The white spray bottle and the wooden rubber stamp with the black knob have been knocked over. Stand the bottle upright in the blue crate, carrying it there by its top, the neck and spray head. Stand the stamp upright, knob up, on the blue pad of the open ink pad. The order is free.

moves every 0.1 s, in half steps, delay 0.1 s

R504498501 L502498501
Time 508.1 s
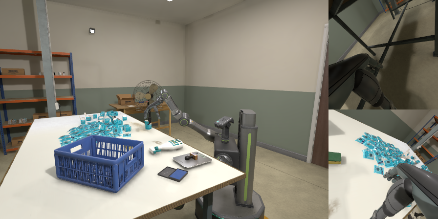C510 R475590668500600500403500525114t518487647i525624648m505625649r485625645l467623622e552599686 L456728612500600500597500475114t518513647i525376648m505376649r485375645l467377622e530732569

L515510506504506501500t500497501i500504501m500504500r500504500l500503501
L535532514512514501500t500493501i500507501m500507500r500507500l500505503
L554552528520522502500t500490501i500510501m500510500r500510500l500507504
L565562541525528499500t500489500i500510500m500511500r500511500l500506503
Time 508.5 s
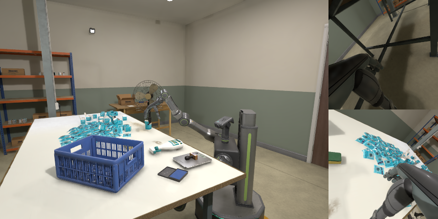C510 R475590668500600500403500525114t518487647i525624648m505625649r485625645l467623622e552598686 L460731614500600504595501470109t518508648i525382650m505381649r485380645l467380624e532734568

L574562548530530498500t500490500i500510500m500511500r500511500l500506503
L580562548534530497500t500490500i500510500m500511500r500511500l500505502
L590562542537528496500t500489500i500510500m500511500r500511500l500506502
L597562538540526492500t500489500i500510500m500511500r500511500l500508502
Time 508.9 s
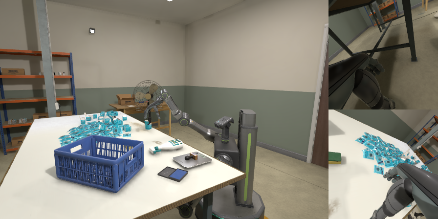C510 R475590668500600500403500525114t518487647i525624648m505625649r485625645l467623622e552598686 L472742622502598521589507455083t518495648i525395650m505394649r485394645l467389628e545745564

L606558530540522491500t500490500i500510500m500511500r500511500l500510501
L612554521543520489500t500490500i500510500m500511500r500511500l500510501
L617548512543516489500t500491500i500510500m500505500r500505500l500510500
L621544505541512487500t500492500i500505500m500505500r500505500l500505500
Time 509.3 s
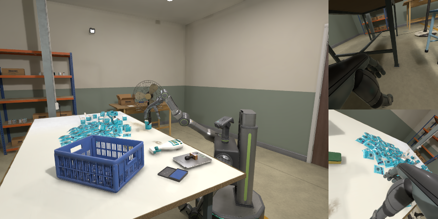C510 R475590668500600500403500525114t518487647i525624648m505625649r485625645l467623622e552598686 L491752628511590542582515446057t518482648i525407650m505408649r485408645l467401630e562756558

L626538496542508485500t500498500i500504500m500504500r500503500l500504500
L627532490542506483500t500502500m500501500l500504500
L630524483540502482500t500495499i500504499m500502500
L629516478541500480500t500498500i500500499
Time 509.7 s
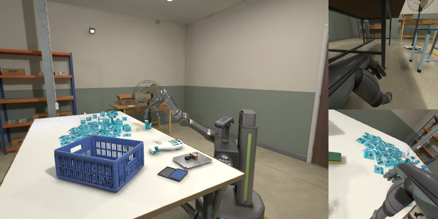C510 R475590668500600500403500525114t518487647i525624648m505625649r485625645l467623622e552598686 L513758629521576562581522446049t518479648i525413650m505411649r485411645l467408630e586764550

L628510472539496480500i500499500
L628504467538494477500
L627498461536490477500
L626492459536488477500
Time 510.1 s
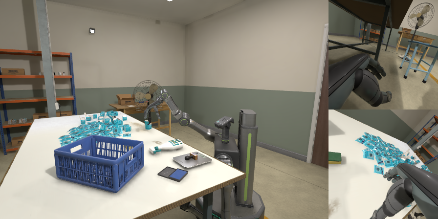C510 R475590668500600500403500525114t518487647i525624648m505625649r485625645l467623622e552598686 L536759625526557578586524454046t518476648i525412649m505413649r485411645l468409630e613766542

L623484454534484474500
L621478453532482474500
L613474453528480473500
L602474454526482474500
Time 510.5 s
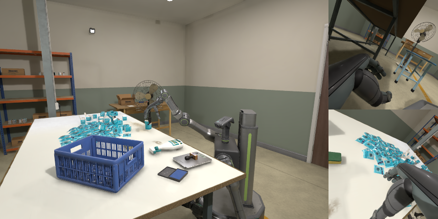C510 R475590668500600500403500525114t518487647i525624648m505625649r485625645l467623622e552598686 L557755617524536590593519467046t518476648i525412650m505413649r485411645l468409630e643760535

L586474460523482477500
L570476466518484480500
L550480477512490487500
hold
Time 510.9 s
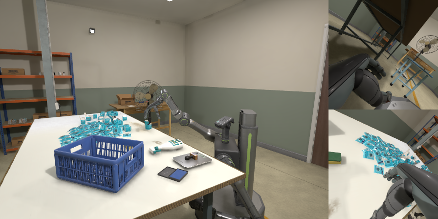C510 R475590668500600500403500525114t518487647i525624648m505625649r485625645l467623622e552598686 L571750611518522596598509480046t518476648i525412650m505413649r485411645l468409630e666749532

L509496496503498497500
hold
hold
hold
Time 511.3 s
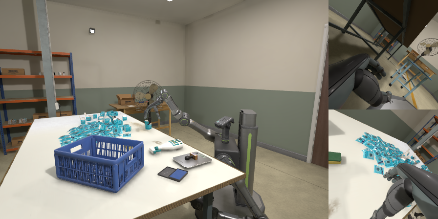C510 R475590668500600500403500525114t518487647i525624648m505625649r485625645l467623622e552599686 L573750610517520597598507482046t518476648i525412650m505413649r485411645l468409630e671746531

hold
R501496502
R501494502
R503490503e498494501 Le499492502
R504486501e495492503
R504482501e495490503
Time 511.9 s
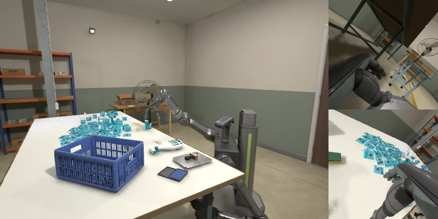C510 R475590668500600500403500525114t518487647i525624648m505625649r485625645l467623622e553597686 L573750610517520597598507482046t518476648i525412650m505413649r485411645l468409630e671745531

R502482501e498484499 Le500484508
R502478501e500480500 L502500499e500484506
R502476501e500476500 Le500482508
R504472501e500474500 L502500501e499478510
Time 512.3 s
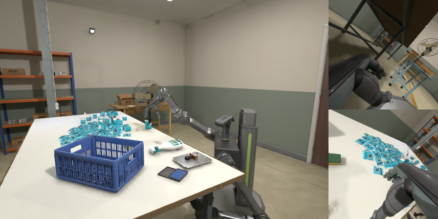C510 R475587668500600500403500525114t518487647i525624648m505625649r485625645l467623622e552595686 L573749610517519597598507482046t518476648i525412650m505413649r485411645l468409630e671743533

R503470503e500472500 Le499478512
R503466503e500468500 Le498474514
R501464502e500466500 Le498472514
R502460501e500464500 Le499468512
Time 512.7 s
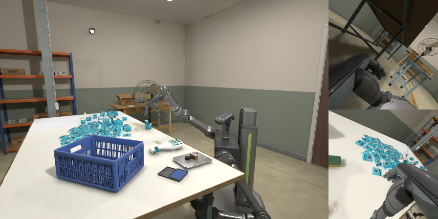C510 R475582668500600500403500525114t518487647i525624648m505625649r485625645l467623622e552590686 L573750610517519597598507481046t518476648i525412650m505413649r485411645l468409630e672739535

R502458501e498462499 Le496468513
R504456501e498460499 L500500500e494466513
R504456501e498458499 Le494464513
R503454503e500456500 Le492464512
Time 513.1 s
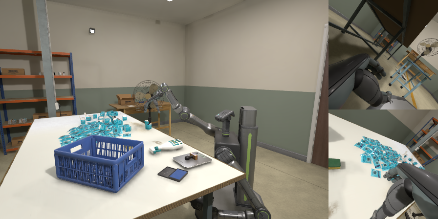C510 R475575668500600500403500525114t518487647i525624648m505625649r485625645l467623622e552583686 L573750610517519597598507482046t518476648i525412650m505413649r485411645l468409630e672733538

R501452502e500452500 Le492462512
R501448502e500450500 Le490460512
R502446501e500448500 Le488458513
R504444501e500448500 Le488458513
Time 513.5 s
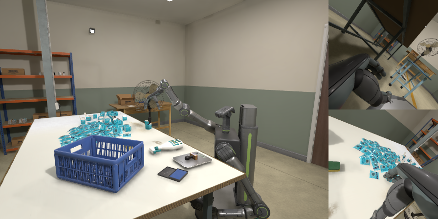C510 R475567668500600500403500525114t518487647i525624648m505625649r485625645l467623622e552575686 L573750609517519597598507482046t518476648i525412650m505413649r485411645l468409630e670726540

R504444501e501446498 Le487458511
R504444501e502444499 Le487460511
R504442501e505440497 Le485460510
R502440501e507438498 Le483460510
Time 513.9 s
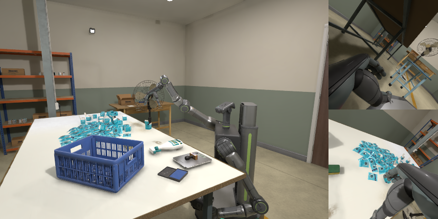C510 R475557668500600500403500525114t518487647i525624648m505625649r485625645l467623622e552565686 L573750610517519597598507482046t518476648i525412650m505413649r485411645l468409630e669719543

R503438503e505438497 Le481458509
R503438503e505438497 Le481458509
R503440503e505440497 Le479460509
R504442501e505442497 Le479460509
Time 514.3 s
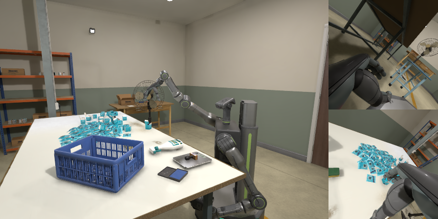C510 R475547668500600500403500525114t518487647i525624648m505625649r485625645l467623622e553554685 L573750609517519597598508482046t518476648i525412650m505413649r485411645l468409630e666711545

R504444501e502444499 Le477462506
R502446501e500450500 Le477462506
R502446501e501446498 Le476462506
R502446501e501446498 Le473462507
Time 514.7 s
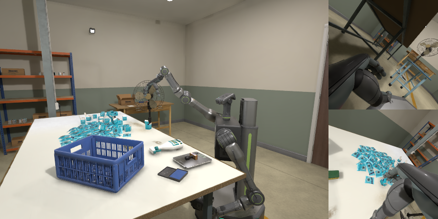C510 R475537668500600500403500525114t518487647i525624648m505625649r485625645l467623622e554544685 L573750610517519597598508482046t518476648i525412650m505413649r485411645l468409630e662704546

R504446501e500446500 Le473462507
R503446503e500448500 Le471462506
R503446503e498450501 Le469462506
R503446503e498450501 Le469460506
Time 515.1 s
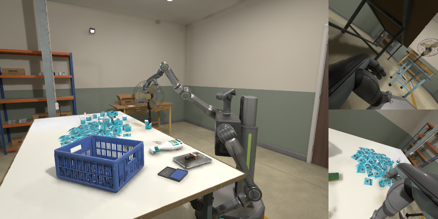C510 R475528668500600500403500525114t518487647i525624648m505625649r485625645l467623622e554535685 L573750610517519597598508482046t518476648i525412650m505413649r485411645l468409630e658697547

R504446501e498448501 Le467462507
R504446501e500448500 Le465462507
R504446501e500448500 Le463462506
R504448501e498452501 Le460462508
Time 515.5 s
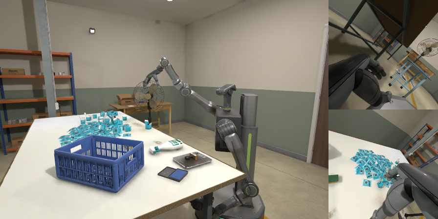C510 R475519668500600500403500525114t518487647i525624648m505625649r485625645l467623622e554526685 L573750609517519597598508482046t518476648i525412650m505413649r485411645l468409630e652691549

R503450503e495456503 Le459462507
R503452503e493458504 Le457462506
R503454503e491460504 Le454462508
R504456501e493462502 Le456466508
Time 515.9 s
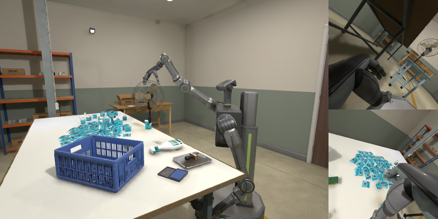C510 R474510668500600500403500525114t518487647i525624648m505625649r485625645l467623622e553518686 L573750609517519597598508482046t518476648i525412650m505413649r485411645l468409630e645684550

R504458501e498462501 Le459470507
R504460501e500462500 L502498501e461472506
R506462502e502462499 Le463474506
R505464504e502466501 Le463476506
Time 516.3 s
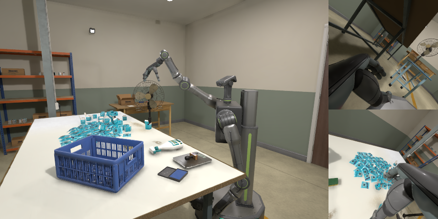C510 R474503668500600500403500525114t518487647i525624648m505625649r485625645l467623622e552512686 L573750609516519597598508482046t518476648i525412650m505413649r485411645l468409630e638678551

R503468503e502470501 Le463480506
R503470503e502472501 Le465480505
R504474501e501474498 Le467482505
R504476501e501478498 L500496500e470484504
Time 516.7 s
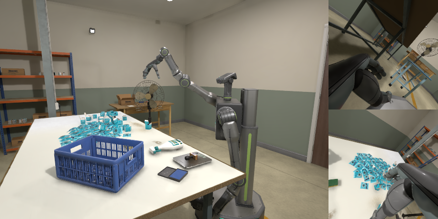C510 R474498668500600500403500525114t518487647i525624648m505625649r485625645l467623622e552506686 L573750609516519597598508482046t518476648i525412650m505413649r485411645l468409630e632674553

R504480501e501480498 Le472486504
R503482503e502484499
R503486503e502488501 L502498501
hold
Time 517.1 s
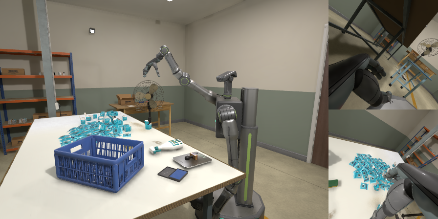C510 R474494668500600500403500525114t518487647i525624648m505625649r485625645l467623622e552503686 L573750609516519597598507482046t518476648i525412650m505413649r485411645l468409630e627671554

R506492502
hold
hold
hold
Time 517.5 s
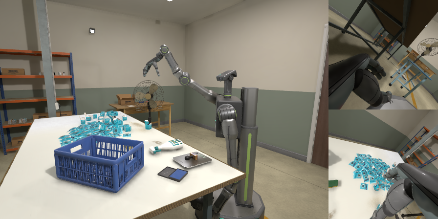C510 R475493668500600500403500525114t518487647i525624648m505625649r485625645l467623622e552501686 L573750609517519597598507482046t518476648i525412650m505413649r485411645l468409630e625670554

R503498503
hold
hold
L521480498495502509500
L545462496491504518500
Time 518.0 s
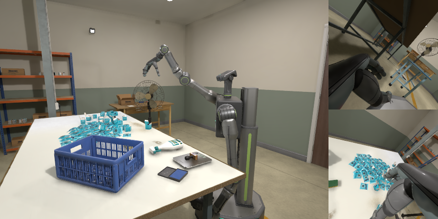C510 R475493668500600500403500525114t518487647i525624648m505625649r485625645l467623622e552501686 L573749609517520597598508482046t518476648i525412650m505413649r485411645l468409630e625670554

L564444493487506525500
L569436492484504527500
L572428489482504526500
L574420488480502526500
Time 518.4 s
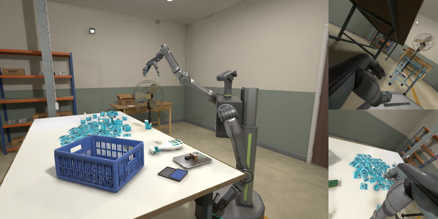C510 R475493668500600500403500525114t518487647i525624648m505625649r485625645l467623622e552501686 L584741608516530594595519477046t518476648i525412650m505413649r485411645l468409630e643667551

L575412486478502527500
L575406486476500526500
L573406485475500524500
L566410485475498522500
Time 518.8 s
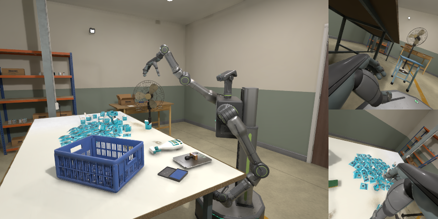C510 R475493668500600500403500525114t518487647i525624648m505625649r485625645l467623622e552501686 L596727605512546588591530472046t518476648i525412650m505413649r485411645l468409630e668656549

L556418485478498519500
L547428486481498515500
L536442489484498512500
L523466494
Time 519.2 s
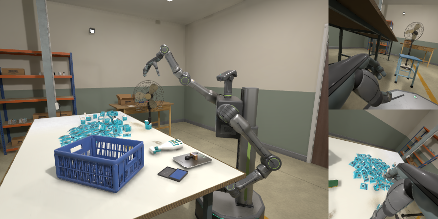C510 R475493668500600500403500525114t518487647i525624648m505625649r485625645l467623622e552501686 L605713602505559580588536468046t518476648i525412650m505413649r485411645l468409630e687643550

hold
hold
L500498500
L500498500500500500500
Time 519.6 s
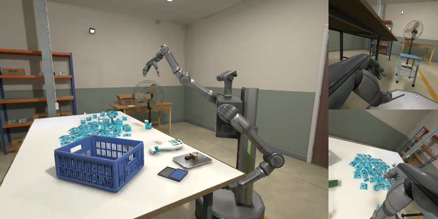C510 R475493668500600500403500525114t518487647i525624648m505625649r485625645l467623622e552501686 L607711602503562579587537468046t518476648i525412650m505413649r485411645l468409630e692639550

hold
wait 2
R503494503e498496501 L502494501e499494502
R503486503e498490501 L502488501e499488502
R503476503e498480501 L502478501e499480502
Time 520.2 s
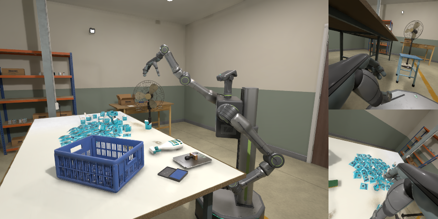C510 R475493668500600500403500525114t518487647i525624648m505625649r485625645l467623622e552501686 L607710602503562579587536468046t518476648i525412650m505413649r485411645l468409630e692639550

R504470501e500472500 L499470502e500472500
R504462501e500464500 L499462502e500464500
R504454501e500456500 L500456500e500456500
R504446501e502448499 L502448501e500450500
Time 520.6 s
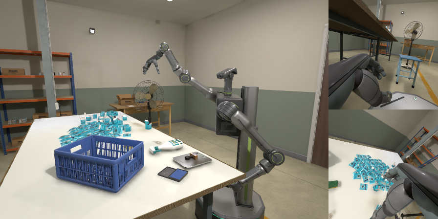C510 R475487668500600500403500525114t518487647i525624648m505625649r485625645l467623622e552496686 L607705602503562579587536468046t518476648i525412650m505413649r485411645l468409630e692634550

R503440503e507436496 L502440501e502446501
R503432503e517424492 L502434501e506442500
R503434503e514428494 L502436501e504444499
R506440502e505440497 L502442501e502446501
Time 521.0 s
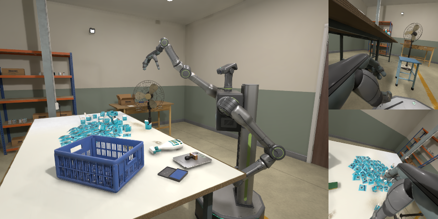C510 R474477668501600500403501525114t518487647i525624648m505625649r485625645l467623622e553486685 L607694602503562579587536468046t518476648i525412650m505413649r485411645l468409630e692625550

R504448501e498454501 L502448501e500450500
R501450502e498454501 L500450500e500450500
R501448502e500450500 L502448501e500450500
R504446501e502446499 L502446501e500448500
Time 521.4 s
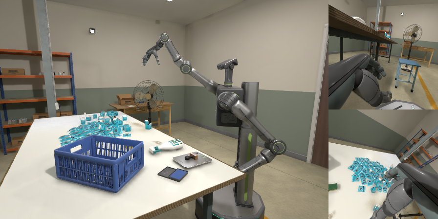C510 R474468668500600500403500525114t518487647i525624648m505625649r485625645l467623622e554476685 L607685602503562579587536468046t518476648i525412650m505413649r485411645l468409630e692615550

R506446502e498450499 L502448501e499450502
R506446502e500448500 L502448501e500450500
R503448503e500450500 L501450502e499450502
R503450503e498452499 L501450502e499450502
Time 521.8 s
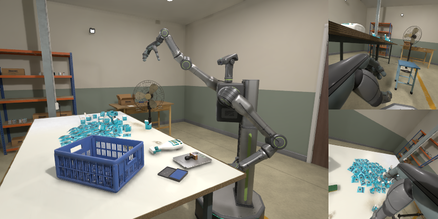C510 R475458668500600500403500525114t518487647i525624648m505625649r485625645l467623622e554467685 L607676602503562579587536468046t518476648i525412650m505413649r485411645l468409630e692606550

R503446503e502446499 L502446501e500450500
R504446501e501448498 L502446501e500450500
R504446501e500448500 L502448501e498448499
R506444502e500448500 L502446501e500448500
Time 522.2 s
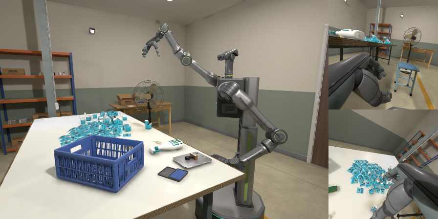C510 R474449668500600500403500525114t518487647i525624648m505625649r485625645l467623622e554457685 L607667602503562579587536468046t518476648i525412650m505413649r485411645l468409630e693597550

R503446503e500448500 L500446500e500448500
R503448503e499450502 L500448500e500450500
R503448503e498452501 L502450501e498450499
R504446501e500448500 L501448502e499448502
